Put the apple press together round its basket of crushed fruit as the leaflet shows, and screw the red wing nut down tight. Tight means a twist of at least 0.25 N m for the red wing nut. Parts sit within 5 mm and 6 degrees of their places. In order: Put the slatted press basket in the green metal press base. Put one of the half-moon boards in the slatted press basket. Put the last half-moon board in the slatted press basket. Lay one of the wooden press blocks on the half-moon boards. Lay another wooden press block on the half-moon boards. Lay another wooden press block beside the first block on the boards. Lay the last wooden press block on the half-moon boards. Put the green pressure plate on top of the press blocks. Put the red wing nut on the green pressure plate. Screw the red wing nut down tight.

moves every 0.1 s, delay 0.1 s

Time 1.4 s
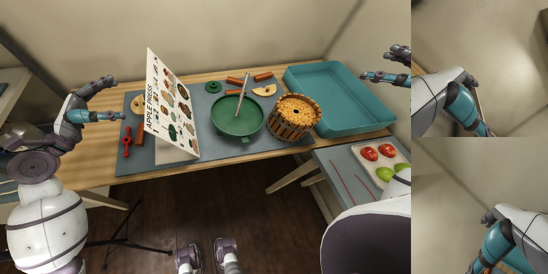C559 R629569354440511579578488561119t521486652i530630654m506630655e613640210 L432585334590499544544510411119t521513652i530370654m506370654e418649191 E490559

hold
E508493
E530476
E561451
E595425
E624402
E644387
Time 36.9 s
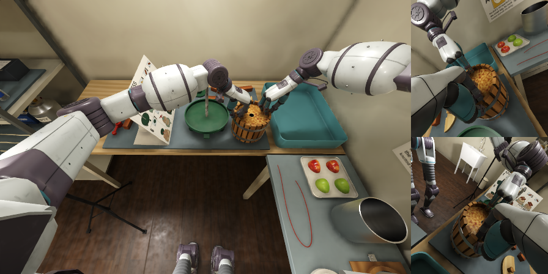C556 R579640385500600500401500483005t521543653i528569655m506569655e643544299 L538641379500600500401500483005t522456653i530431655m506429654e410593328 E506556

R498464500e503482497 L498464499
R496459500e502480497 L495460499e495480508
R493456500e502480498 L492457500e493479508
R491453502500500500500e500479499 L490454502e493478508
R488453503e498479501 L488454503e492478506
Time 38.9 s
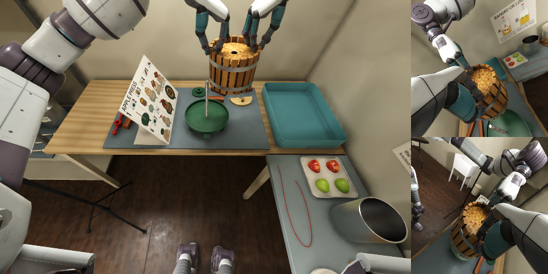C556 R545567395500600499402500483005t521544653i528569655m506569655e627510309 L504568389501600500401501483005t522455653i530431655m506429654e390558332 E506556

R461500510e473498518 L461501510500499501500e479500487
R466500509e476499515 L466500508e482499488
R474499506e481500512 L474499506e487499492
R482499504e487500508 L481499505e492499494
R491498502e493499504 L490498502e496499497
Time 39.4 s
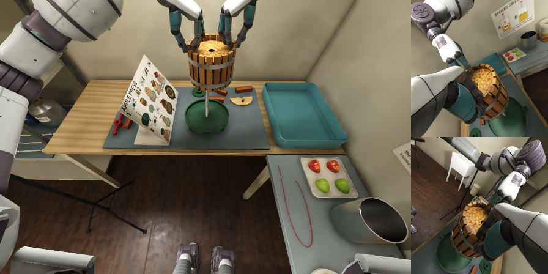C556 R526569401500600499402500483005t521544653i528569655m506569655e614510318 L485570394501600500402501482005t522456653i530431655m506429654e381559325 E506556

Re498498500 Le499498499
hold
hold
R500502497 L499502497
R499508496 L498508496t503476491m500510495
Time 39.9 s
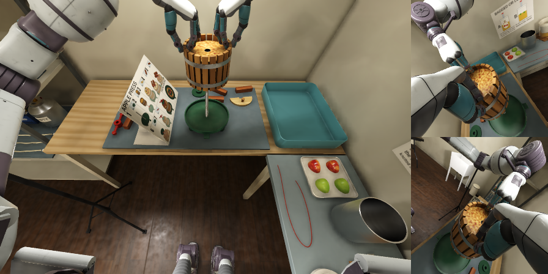C556 R523569402500600500402500483005t521544653i528569655m506569655e611510320 L482570395500600500402500482005t522455653i530431655m506429654e379559324 E506556

R499512497 L498512497
R500510498e502504500 L499510498
R501509499e501503500 L500510499
R501512498e501505501 L500513498
R501521498e501510502 L500521498
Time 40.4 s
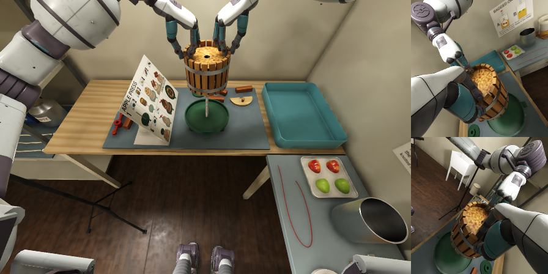C556 R523576401500600500402500483005t521544653i528569655m506569655e612513320 L482577395500600500402500482005t522456653i530431655m506429654e378562323 E506556

R500530498e501514502 L500530498
R500536499e501517503 L500537498
R500539499e501519503 L499540499
R500541498e500520504 L500541498
R500540498e500520503 L500539498500500500500
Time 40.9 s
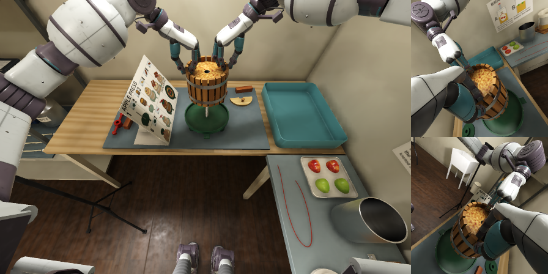C556 R523593401500600499401500483005t521543653i528569655m506569655e613521322 L482594395500600500402500482005t522456653i530431655m506429654e377570320 E506556

R500539498e499520503 L500539497
R500540497e498521503 L500540498
R500539498e497521503 L500540498
R500537498e497520503 L500538499
R500531498e497517503 L500532498
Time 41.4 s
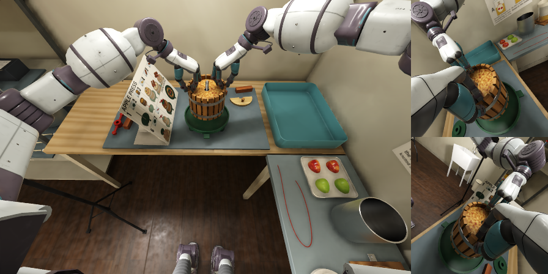C556 R523616401500600499401500483005t521543653i528569655m506569655e612533324 L482617395500600500402500482005t522456653i530431655m506429654e377579316 E506556

R500522498e497512502 L500522498
R500508499e498504501 L500508498
Re499501500
hold
L500496499
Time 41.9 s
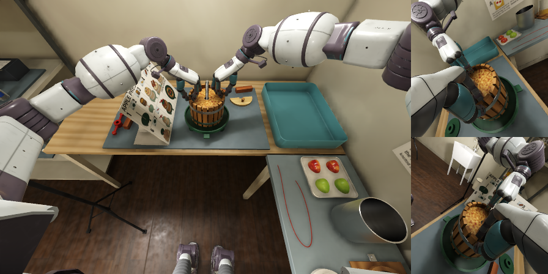C556 R523628401500600499402500483005t521543653i528569655m506569655e610539324 L482629395500600500402500482005t522456653i530431655m506429654e377583314 E506556

hold
hold
hold
R501495498 L500495498
hold
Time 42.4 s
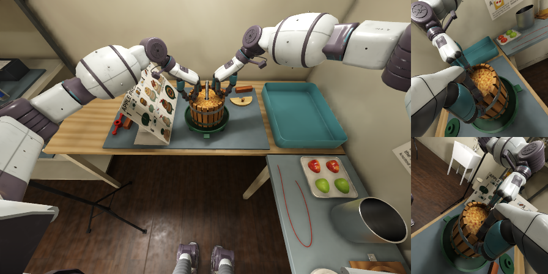C556 R523628401500600500401500483005t521543653i528569655m506569655e610539324 L482629395500600500402500482005t522456653i530431655m506429654e377583314 E506556

hold
hold
hold
R499499500 L499499500
R499501501 L498502501
R499503502 L499504502
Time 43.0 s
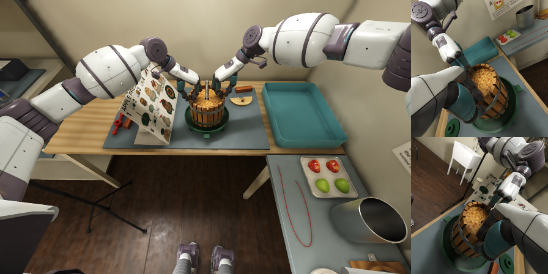C556 R523628401500600500401500483005t521543653i528569655m506569655e610540324 L482629395500600500402500482005t522456653i530431655m506429654e377583314 E506556

R500502501 L499503501
R500501500e498500501 L500501500
R500500499e499499501 L500501498
R500499499e500499501
Re500499501
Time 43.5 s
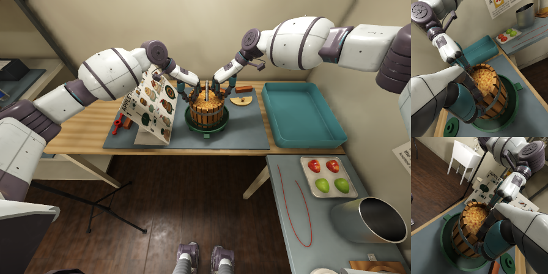C556 R522631402500600500401500483005t521543653i528569655m506569655e609541325 L481632396500600500402500482005t522456653i530431655m506429654e378585314 E506556

hold
hold
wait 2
R500499499t501512496i501491497m500496498 L499501500t501488496i500509497m500505498
Rt500499500i500499500m500499500 Lt501500500i500501500m500501500
Ri500501500m500501500 Lt500501500i500499500m500499500
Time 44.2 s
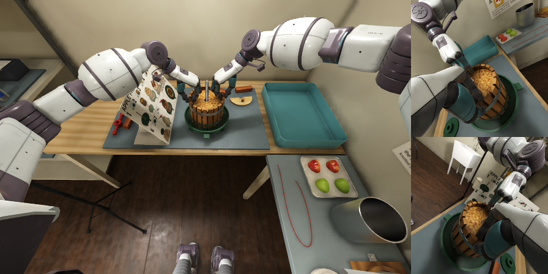C556 R522631402500600500401500483005t521543653i529569655m506569655e609541325 L481632396500600500402500482005t522456653i530431655m506429654e378585314 E506556

hold
Rt501500500i500501500m500501500 Lt500501500i500499500m500499500
Ri500501500m500502500 Li500499500
Rt500496500i499505500m500506500 Lt500505500i500495500m500495500
Rt500491500i500511499m500510500 Lt500508500i500487500m500490500
Rt500489500i501513500m500512500 Lt499511500i500484499m500488499
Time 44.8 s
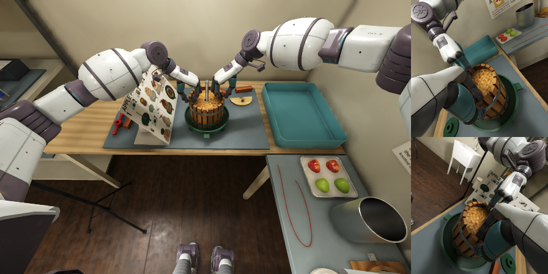C556 R522631402500600500401500483014t521539653i528573655m506574655e609541326 L481632396500600500402500482014t522460653i530428654m506425654e378585314 E506556

Ri501511500m500510500 Li500482499m500492500
Rt500497500i501505500 Lt500504500i500486499
Lt500501500
Li500500501
Li500506501
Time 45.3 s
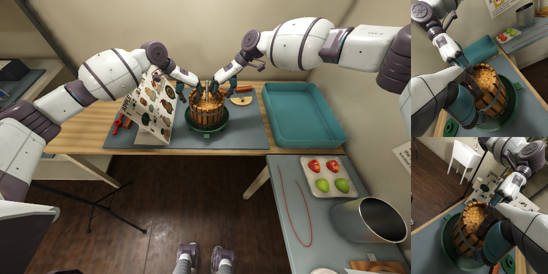C556 R522631402500600500401500483034t521530653i529585655m506585655e609541326 L481632396500600500402500482038t521469653i530407653m506416654e378585314 E506556

L500500500i500508501m500498501
Li500508500m500499500
Li500506500
hold
hold
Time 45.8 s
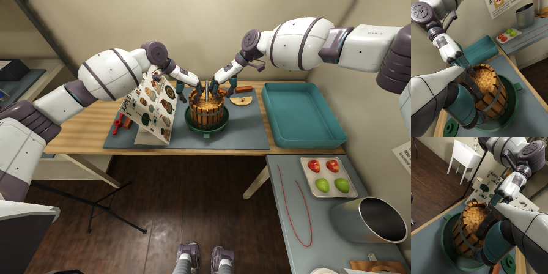C556 R522631402500600500401500483034t521530653i529585654m506586655e609541326 L481632396500600500402500482034t521469653i530415654m506414654e378585314 E506556

hold
Li500502500
hold
R499499502
Li500501500
hold
Li500500501
hold
R500497500 L499500500i500499500
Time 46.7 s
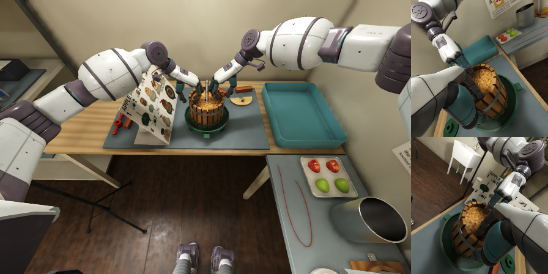C556 R522631402500600500401500483034t521530653i529585654m506586655e609541326 L481632396500600500402500482034t521469653i530416655m506414654e378585314 E506556

R500487501 L500491500
R502474503501500500500e504484498 L499480501
R512466510503499501500e506481496 L496468507503500500500i500499500
R523468518505497501500 L492466515507500499500
R533482527508496501500 L487475526512500499500
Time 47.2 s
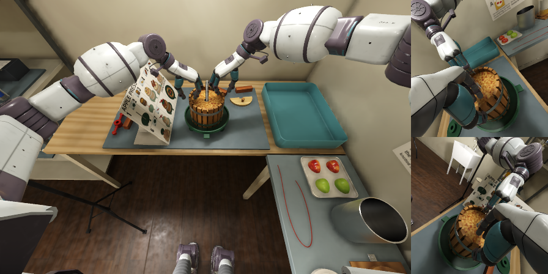C556 R524622404500600502402500482034t521530653i529585655m506586655e611536325 L481624397500600502402500482034t521469653i530415655m506414654e377582315 E506556

R538498533510495502500 L483487536515500498500e492494497
R540514535511495502500 L479494541517499498500
R537525533511495503500e501523500 L479495542518499498500
R532535528511495503500e498527500 L480495539518499498500
R527542523511495502500e496532500 L482495535517499499500
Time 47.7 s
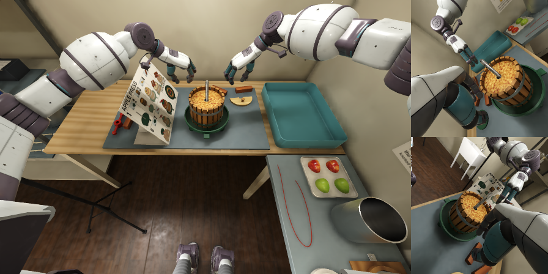C556 R542622420494598518403499474034t521530653i529585654m506586655e613542323 L472616415503596527402508482034t521469653i530415655m506414654e374579313 E506556

R524547519511495502500e494536500 L485497527514498499500
R523548519511495503500e490537500 L490499520510499499500
R523547520510496503500e486536501 L495499511
R520545518510496502500e481536503 L499500504502500500500
R516537514508497502500e482530503
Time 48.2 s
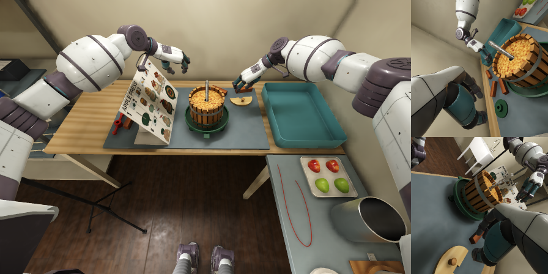C556 R555645433486593535406499465034t521530653i529585654m506586655e608561324 L465614429503589546402513483034t521469653i530415655m506414654e373581312 E506556

R511525511506498501500
R506513505503499500500
hold
hold
R500501500
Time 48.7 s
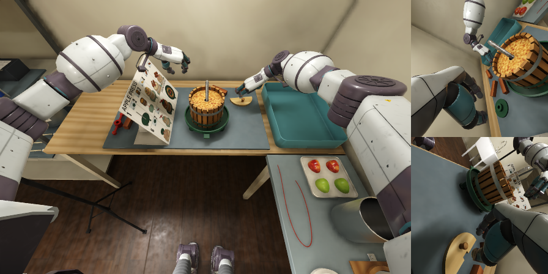C556 R560656437482589542408500462034t521530653i529585654m506586655e601570325 L465614429503588547402513483034t521469653i530415655m506414654e373581312 E506556

hold
hold
hold
hold
hold
L500500501
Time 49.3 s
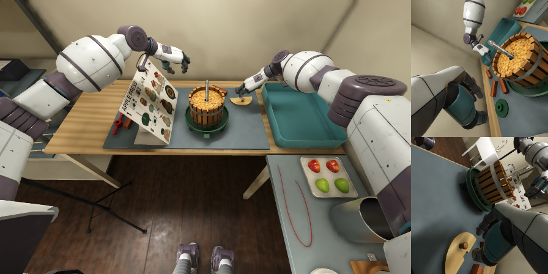C556 R560656438483589542408500462034t521530653i529585654m506586655e601570325 L465614429503588547402513483034t521469653i530415655m506414654e373581312 E506556

hold
hold
hold
R500511500
R500521501
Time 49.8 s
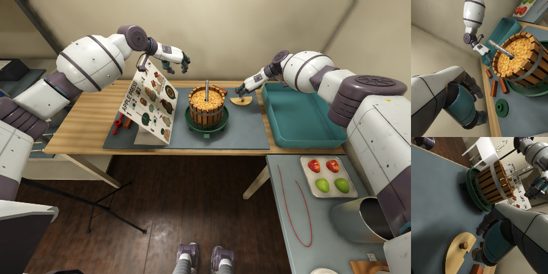C556 R560657438483589542408500462034t521530653i529585654m506586655e601570325 L465615429503588547402513483034t521469653i530415655m506414654e373581312 E506556

R500528500
R500525501
R500522501
R500517500
R500510500
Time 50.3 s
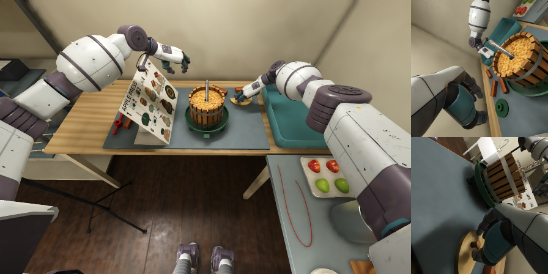C556 R560669438482589541408499462034t521530653i529585654m506586655e590579326 L465615429503588547402513483034t521469653i530415655m506414654e373581312 E506556

hold
hold
Ri501501500
hold
Rt500502500i501500501m500498500
Rt500505500i500497501m500494500
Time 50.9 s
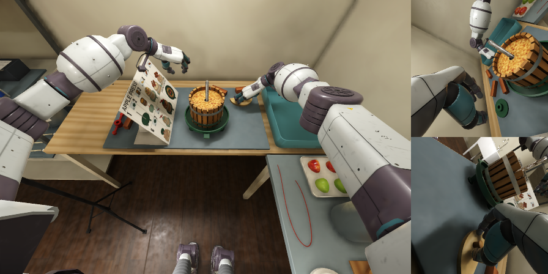C556 R560670438482589542408499462034t521530653i530585654m506586655e587580327 L465615429503588547402513483034t521469653i530415655m506414654e373581312 E506556

hold
Rt500505500i500494500m500494500
Rt500499500i500493500m500494500 L500500501
Rm500494500
Ri501492500m500494500
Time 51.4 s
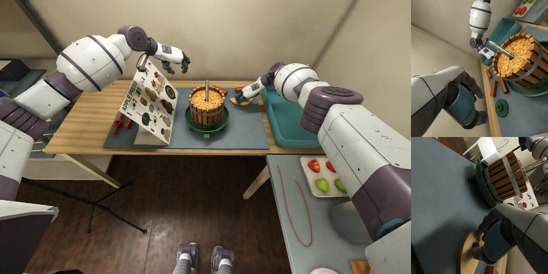C556 R560670438482589541408499462025t521533654i529580656m506577655e587580327 L465615429503588547402513483034t521469653i530415655m506414654e373581312 E506556

Ri501491499m500494500
Ri501491499m500494500
Ri500490499m500494500
Rm500494499
Ri500492499
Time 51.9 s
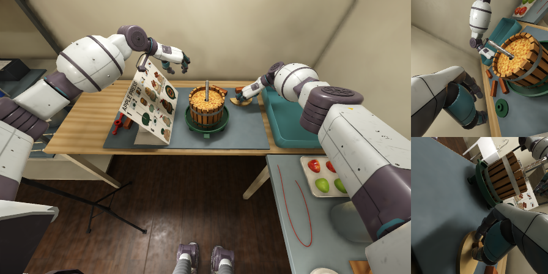C556 R560670438482589541408499462017t521532653i530571656m506567655e587580327 L465615429503588547402513483034t521469653i530415655m506414654e373581312 E506556

Rt501506499i500496498m500499499
Rt501511498i500495497m500499499
R502501500t501514497i500495497m500497498
R501489500
R501475500i500495499m501494498
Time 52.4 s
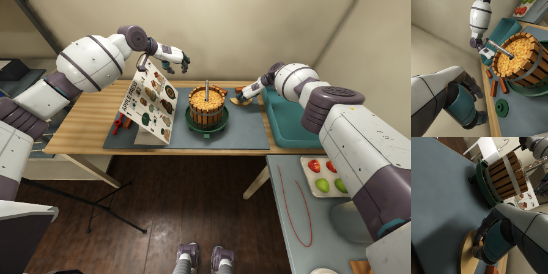C556 R560670437483589541408500462010t521536653i530566653m506567654e587580327 L465615429503588547402513483034t521469653i530415655m506414654e373581312 E506556

R500457500
R499449497
R496448489
R492451480500501501500e550469482
R488458469e552469477
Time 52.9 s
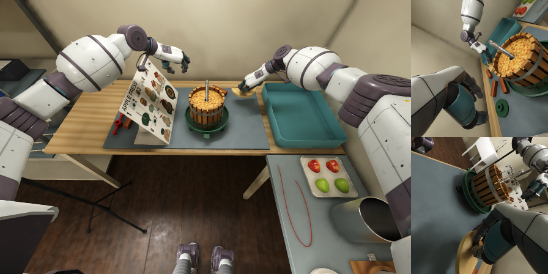C556 R559648435484589542407501462009t522536653i530566654m506566655e607568323 L465614429503588547402513483034t521469653i530415655m506414654e373581312 E506556

R485461462500501501500e547471475
R483465459499501501500e541475475
R482464459499501501500e535475476
R482466458499501501500e531476477
R481466459499501502500e527475478
